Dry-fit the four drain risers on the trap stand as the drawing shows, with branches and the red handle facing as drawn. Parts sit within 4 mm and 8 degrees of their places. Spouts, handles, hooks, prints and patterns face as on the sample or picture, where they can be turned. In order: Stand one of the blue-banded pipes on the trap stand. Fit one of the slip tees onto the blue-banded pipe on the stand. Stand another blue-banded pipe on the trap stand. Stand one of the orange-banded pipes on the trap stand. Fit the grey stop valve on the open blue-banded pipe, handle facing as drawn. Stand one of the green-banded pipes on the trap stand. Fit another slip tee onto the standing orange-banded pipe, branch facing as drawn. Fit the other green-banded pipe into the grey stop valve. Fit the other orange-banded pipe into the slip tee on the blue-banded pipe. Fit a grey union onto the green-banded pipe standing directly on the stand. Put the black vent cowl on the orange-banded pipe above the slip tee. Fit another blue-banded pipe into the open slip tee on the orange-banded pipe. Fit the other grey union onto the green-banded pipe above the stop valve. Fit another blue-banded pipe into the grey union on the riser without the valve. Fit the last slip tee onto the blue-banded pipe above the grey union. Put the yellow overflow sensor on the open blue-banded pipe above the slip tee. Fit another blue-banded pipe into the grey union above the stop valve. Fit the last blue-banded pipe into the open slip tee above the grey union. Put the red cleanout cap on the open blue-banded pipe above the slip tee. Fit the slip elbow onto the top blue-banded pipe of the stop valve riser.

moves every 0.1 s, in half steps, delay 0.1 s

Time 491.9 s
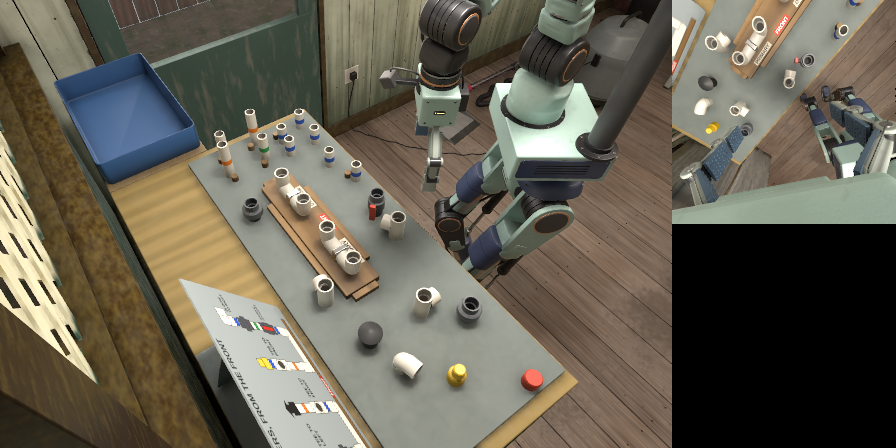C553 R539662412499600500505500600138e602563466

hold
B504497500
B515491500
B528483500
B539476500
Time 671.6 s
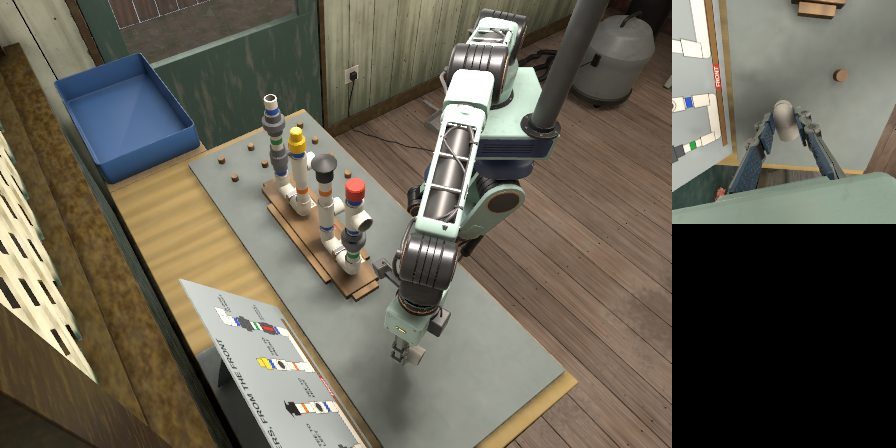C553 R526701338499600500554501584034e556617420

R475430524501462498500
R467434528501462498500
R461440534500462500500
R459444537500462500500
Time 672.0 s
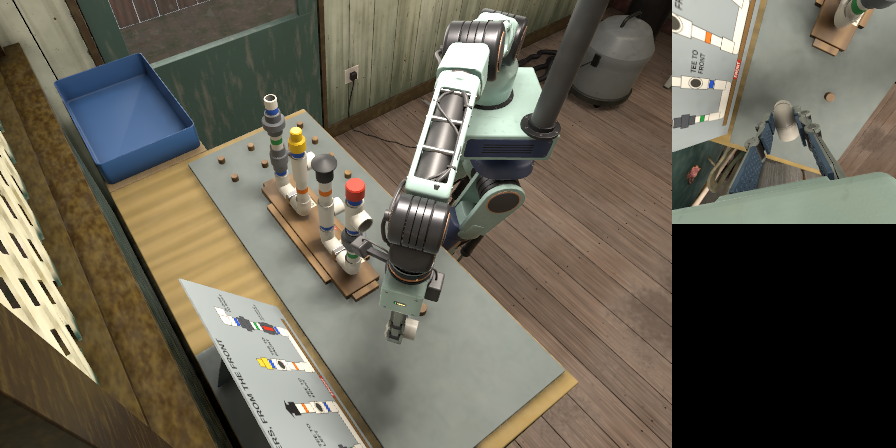C553 R520686343499600500528500596034e553609425

R456448540500462500500
R454454543501462498500
R451458544500462500500
R449462547502462501500
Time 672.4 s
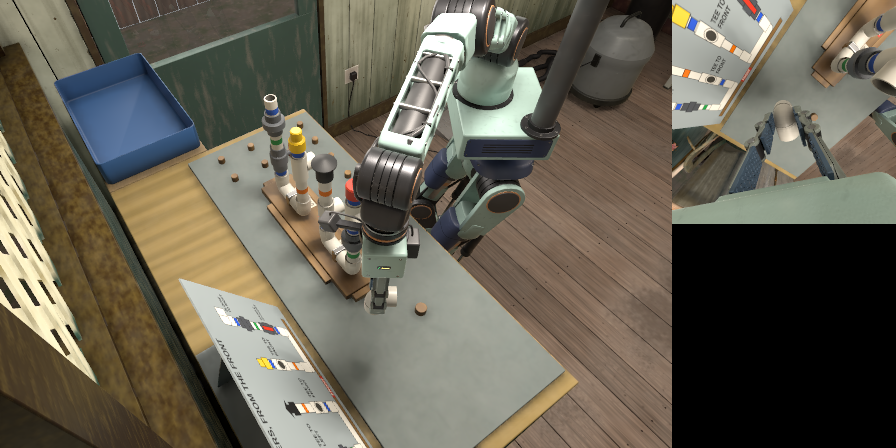C553 R511675352500600500499500600034e548603432

R448466549502462501500
R446468548500462500500
R447468550500462500500
R448468552500460500500
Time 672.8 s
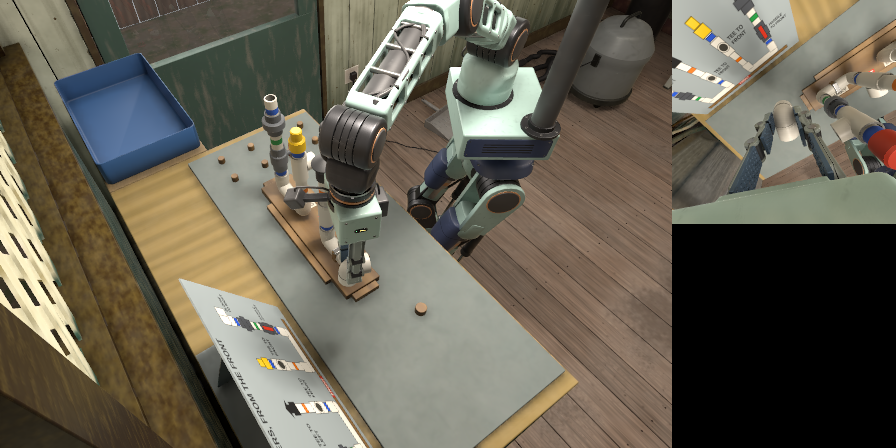C553 R501669361499600500474500597034e545600438

R452468554502460501500
R452470557503462500500
R455468556501462498500
R456470557500462500500
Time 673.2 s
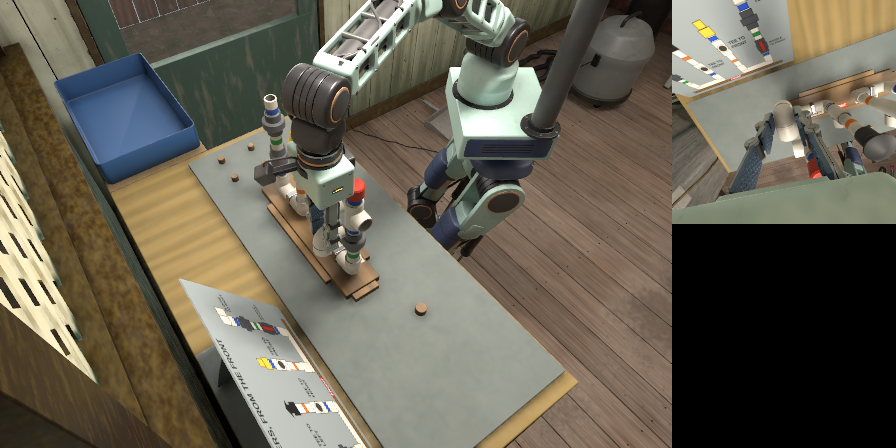C553 R490662373499600500447499585034e540596445

R460470560500462500500
R463466562500462500500
R465468563502462501500
R468468566502460501500
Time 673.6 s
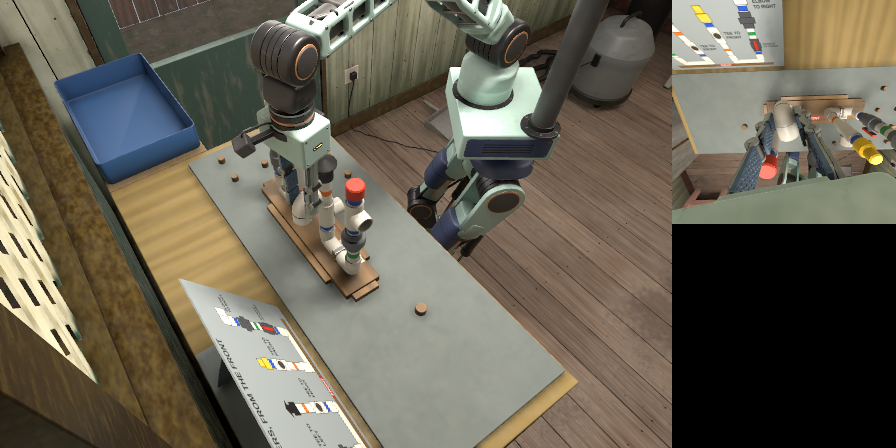C553 R480654388499600500423500564034e537591456

R471468565500462500500
R472468566501462498500
R475468569501462498500
R477468570500462500500
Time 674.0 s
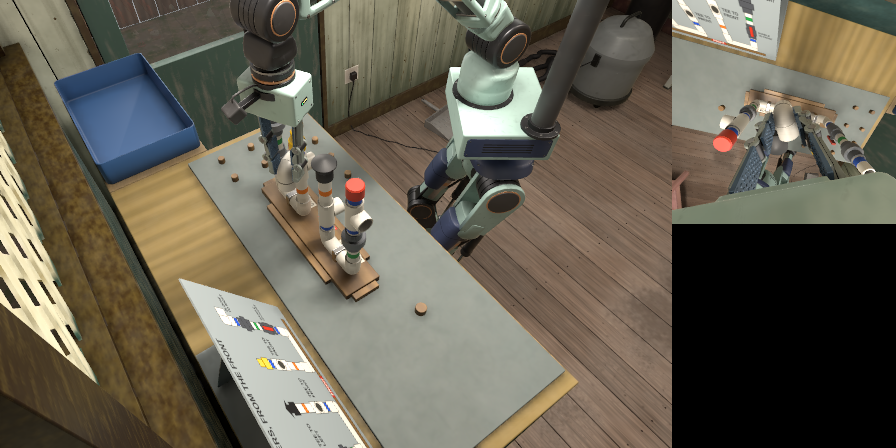C553 R474647402500600501408499539034e536586465

R481468570500462500500
R484470570502462501500
R486470571502462501500
R488470572501462498500
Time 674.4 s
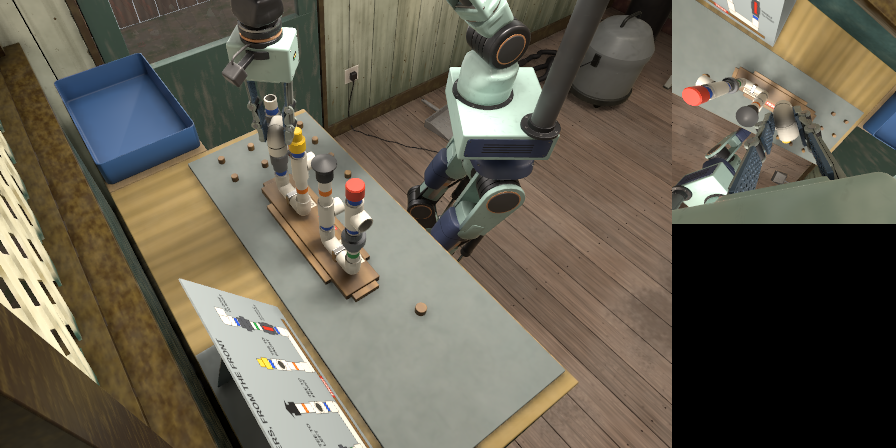C553 R470641417499600500401499511034e537581475

R488470572501460498500
R486474571500460500500
R486476574500462500500
R487478577500462500500
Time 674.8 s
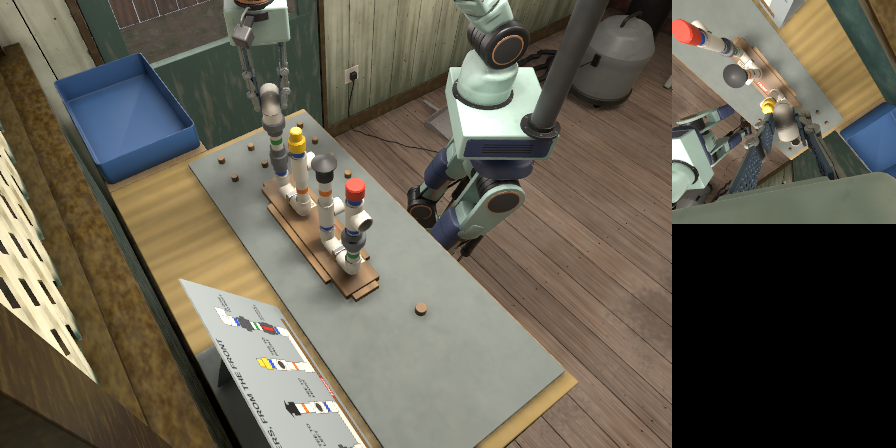C553 R467635433499600500402499482034e539578484

R487486577501462498500
R488498575503462500500
R490516559502464501500
R492530541500470500500
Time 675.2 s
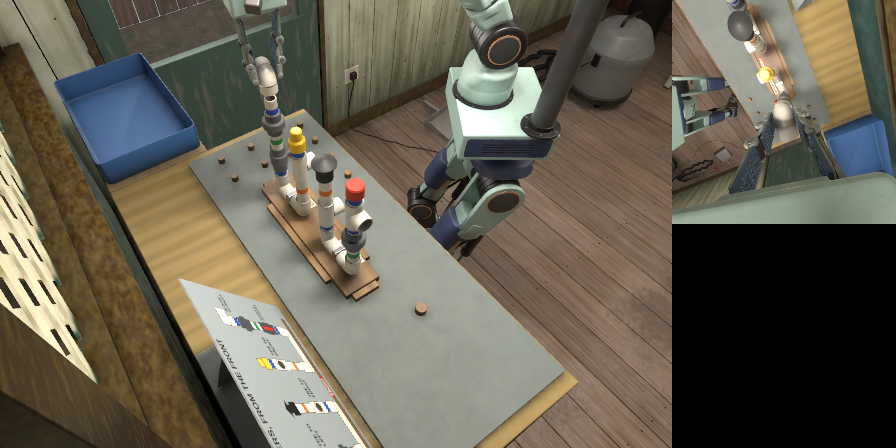C553 R465632448500600501409500458034e541576490

R495524521500482500500
hold
hold
hold
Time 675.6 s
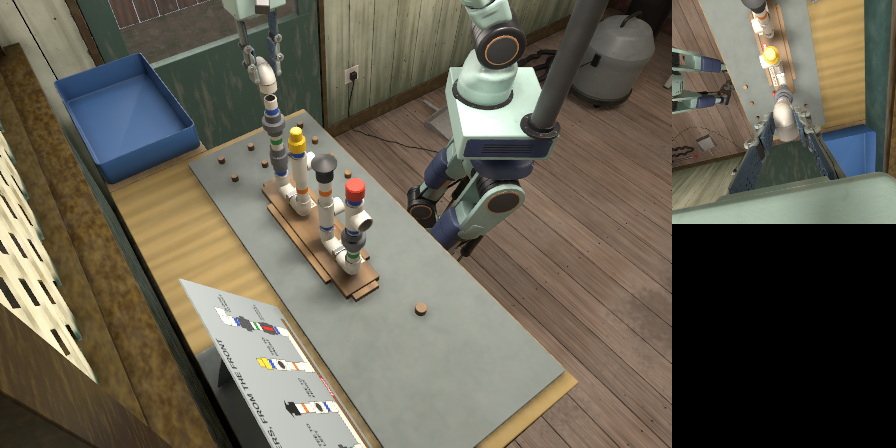C553 R464637453500600501416500445034e542575493

R500516500e496502509
R500530500e497502510
R499528502
R500516500
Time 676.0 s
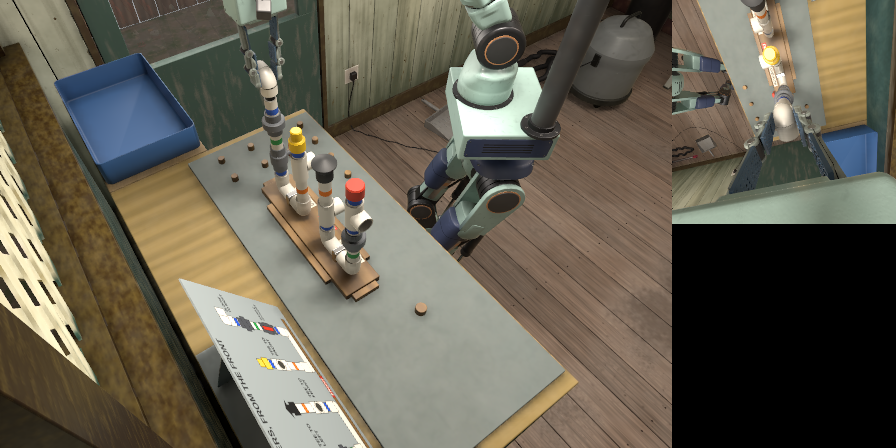C553 R464641453500600501416500446034e541575494

R500514500
R500516500
R500516500
R502518501
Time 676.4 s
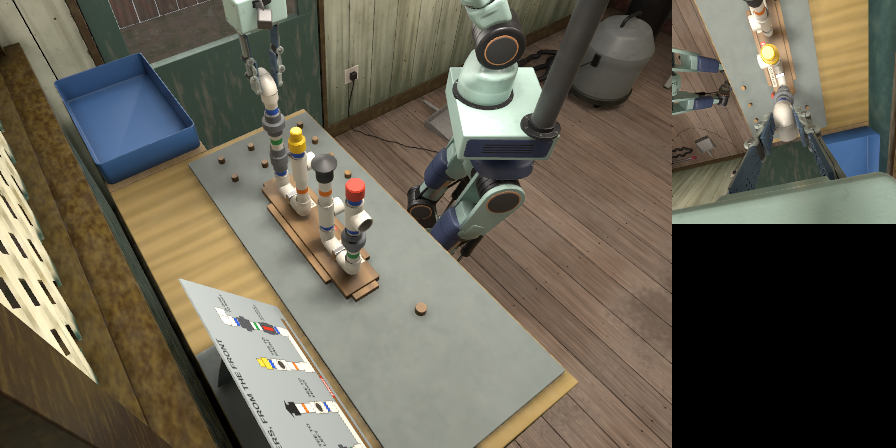C553 R464643453499600501416500446034e541575495

R500526500
R500528500
R500534500500500497500
R500536500
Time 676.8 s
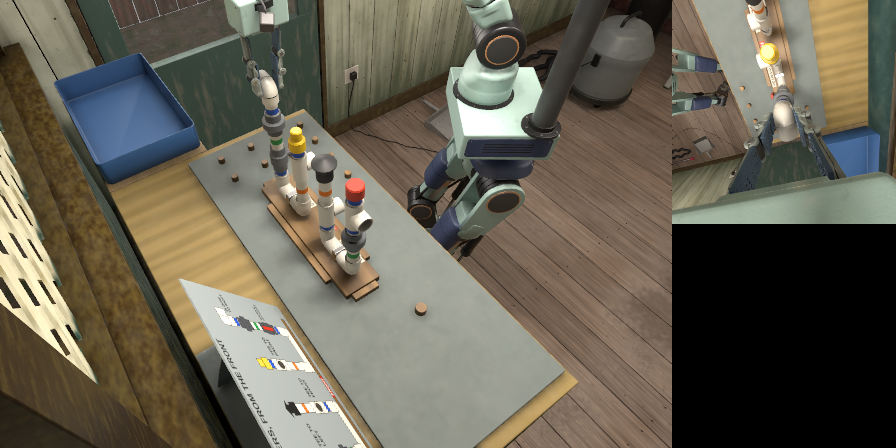C553 R464645453498600501416499446034e542575495

R500536500
R500534500
R500530500
hold
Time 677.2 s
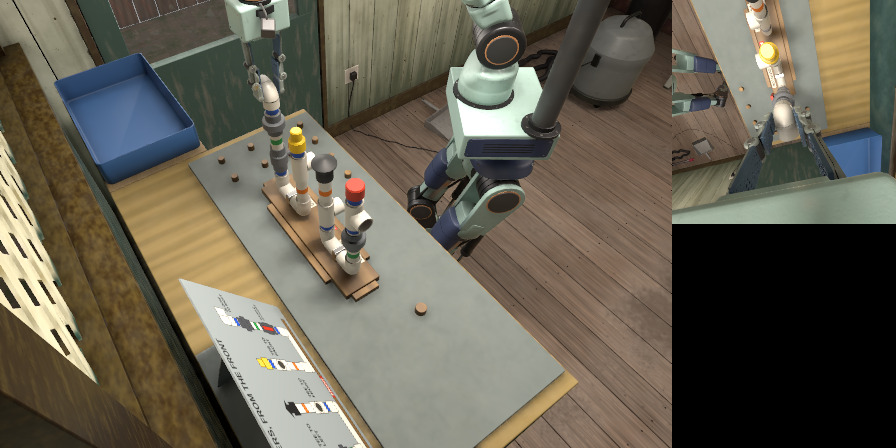C553 R464647453498600500416499446034e542575495

hold
R498516499
R498504499502500497524
R500500500
R500498500
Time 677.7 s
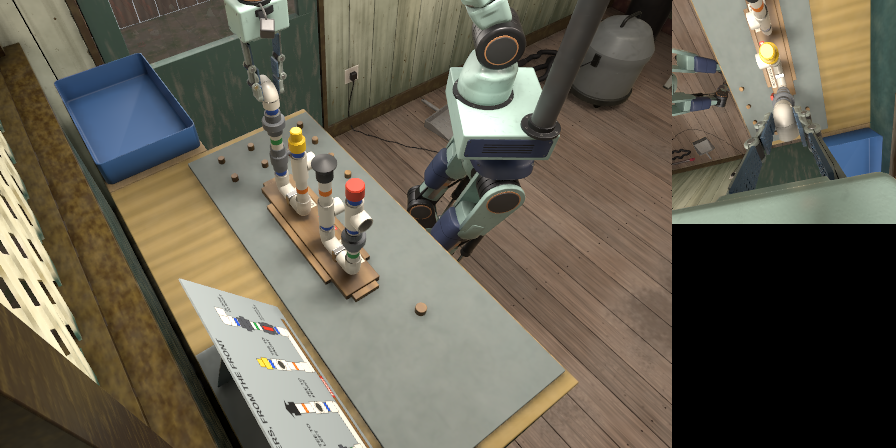C553 R464648453499600501416500446036e541575495

hold
hold
hold
R500496500
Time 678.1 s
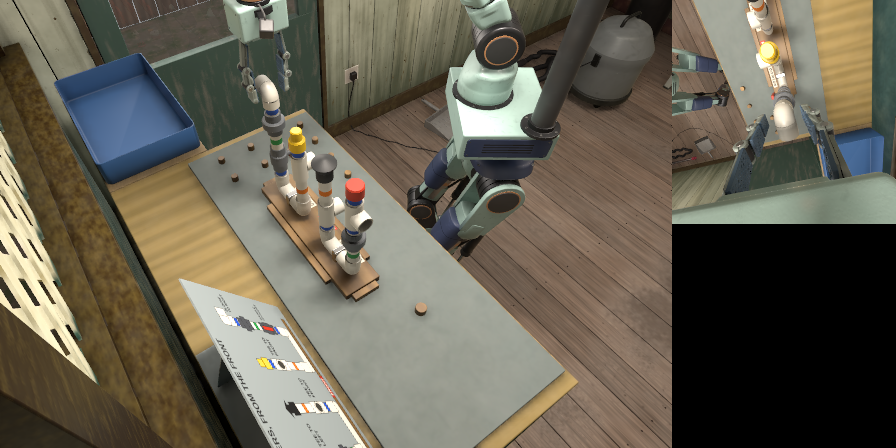C553 R464647453500600501416500446058e541576495

R500476500
R502454501
R514436508
R527428517
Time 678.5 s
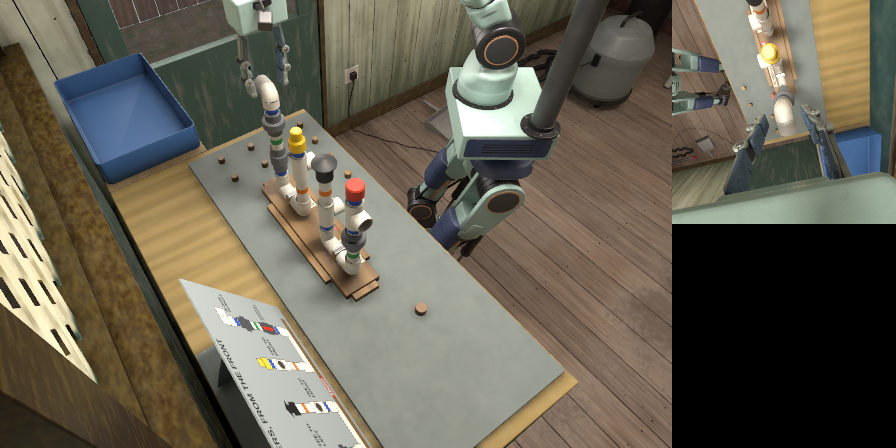C553 R465641454500600501416500446058e543574495

R545434530
R560450540
R568462546
R567472543
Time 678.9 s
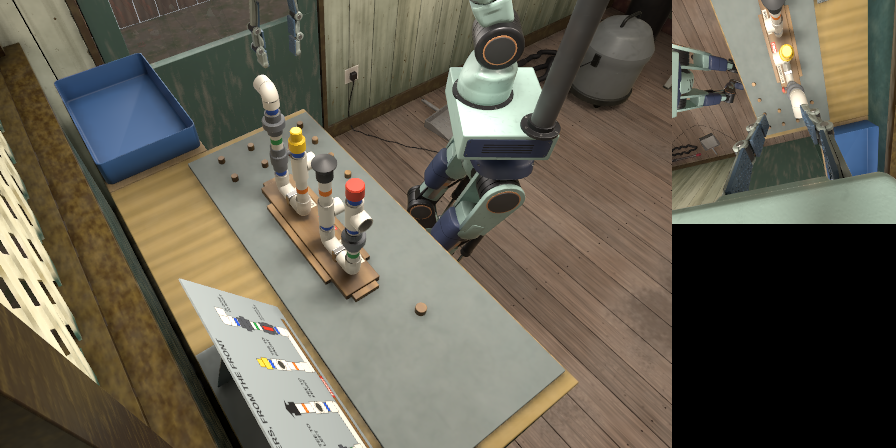C553 R475628461499600501416500446058e557567497

R553494533
R534512522
R513514512
hold
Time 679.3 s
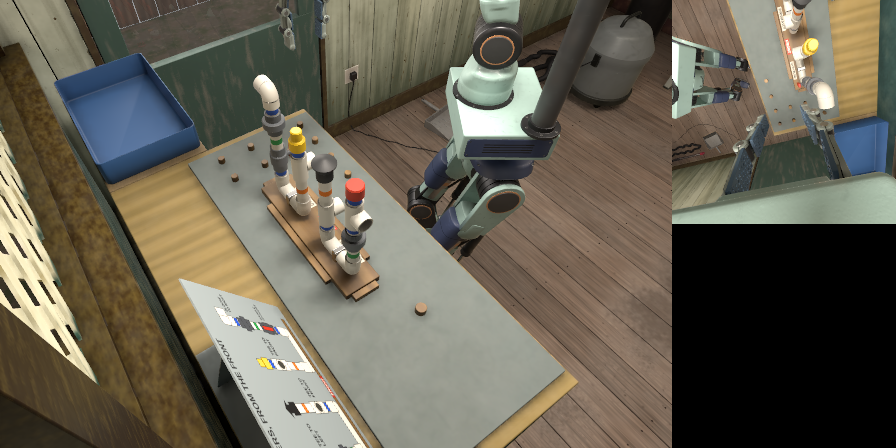C553 R485627467499600501416500446058e567564497

R500500500
hold
hold
hold
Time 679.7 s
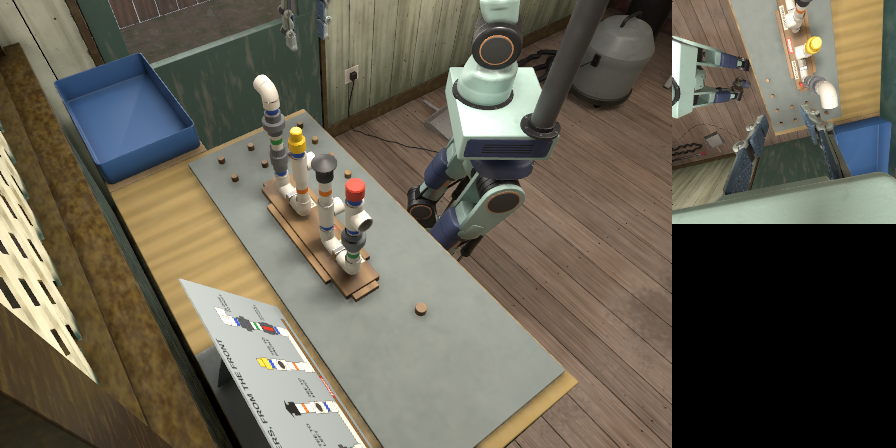C553 R485627467500600501416500446058e567564497

hold
hold
hold
hold
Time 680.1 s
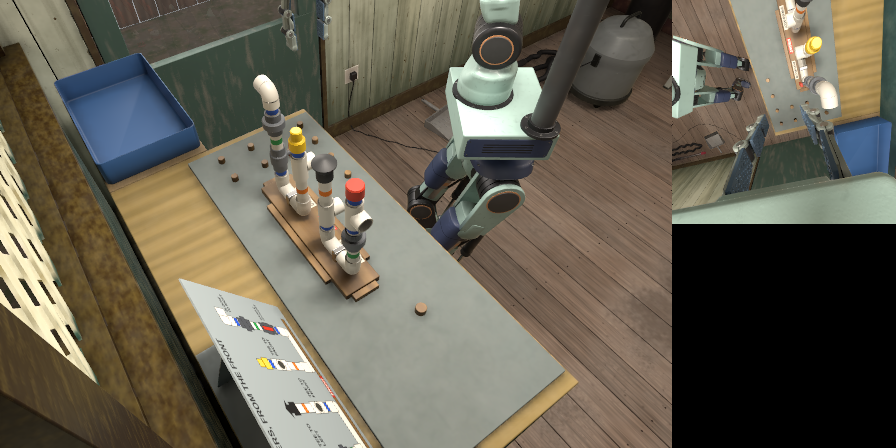C553 R485627467500600501416500446058e567564497

hold
hold
hold
hold
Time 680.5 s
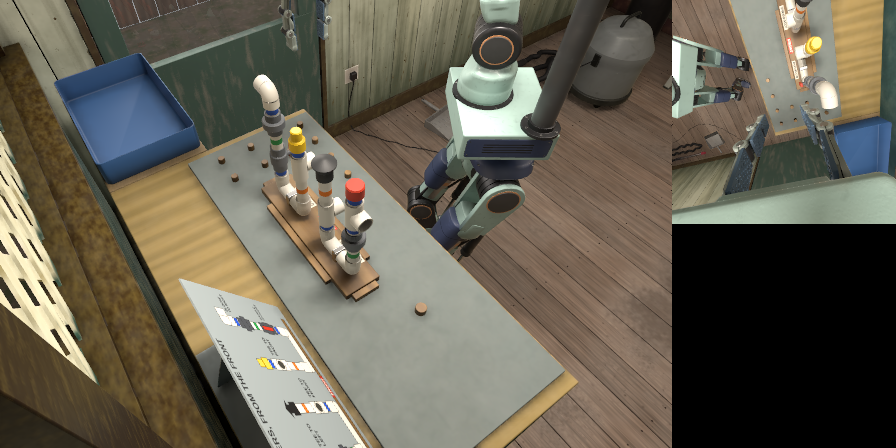C553 R485627467500600501416500446058e567564497

done
